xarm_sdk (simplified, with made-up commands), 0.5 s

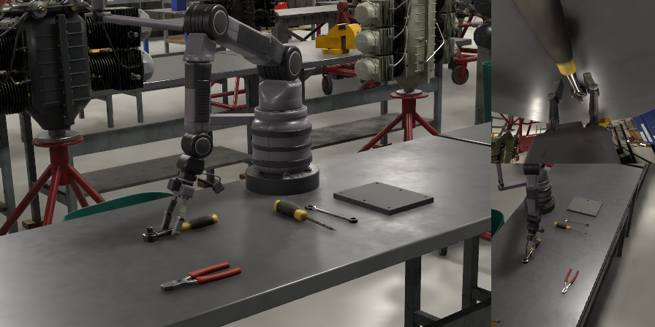R 419 -216 891, 29 -29 -91, 71 71 0, 36. Camera 2177 236 1502, -96 -15 -25, -14 99 -3
arm.set_servo_cartesian([418.9, -216.5, 891.0, 179.9, 24.4, 135.0])
arm.set_gripper_position(337)

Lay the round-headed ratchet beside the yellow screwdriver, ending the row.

arm.set_servo_cartesian([418.9, -216.5, 891.5, 179.9, 24.4, 135.0])
arm.set_gripper_position(4)
